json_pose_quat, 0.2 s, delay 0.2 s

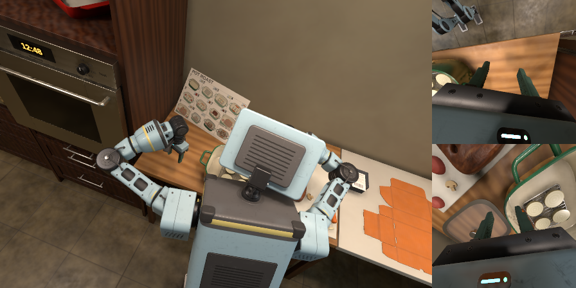R 478 -169 1023, 3 -3 -100, -81 58 -5, 47. L 380 329 1031, -6 4 -100, 56 83 0, 60. Base. Camera -362 202 2081, 63 -5 -77, 11 -98 15
{"right": {"position": [0.478, -0.169, 1.023], "rotation": [0.009, -0.457, 0.889, -0.021], "gripper": 0.047}, "left": {"position": [0.380, 0.329, 1.031], "rotation": [0.035, -0.291, -0.956, -0.009], "gripper": 0.060}, "base": [0.000, 0.000, 0.000]}

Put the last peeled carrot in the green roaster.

{"right": {"position": [0.450, -0.282, 1.007], "rotation": [-0.018, -0.318, 0.948, -0.007]}}
